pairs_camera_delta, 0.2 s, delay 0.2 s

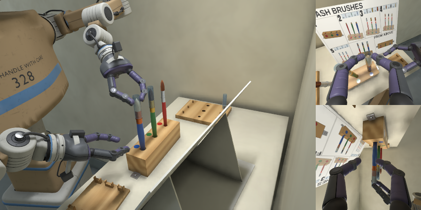R -101 104 616, 77 6 63, -57 -35 74, 36, tips 0 -26 146, 0 26 147. L -60 -17 633, 51 79 -34, -82 32 -48, 15, tips 0 15 146, 0 -16 146. Base. Camera 509, -7 -88 -47

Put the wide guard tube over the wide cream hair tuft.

R: position x=+0 y=+0 z=+0 thumb thumb_x=+0 thumb_y=+0 thumb_z=+0 index index_x=+0 index_y=+0 index_z=+0 | L: position x=+0 y=-12 z=-6 grip=+5 thumb thumb_x=+0 thumb_y=+3 thumb_z=+0 index index_x=+0 index_y=-4 index_z=+0
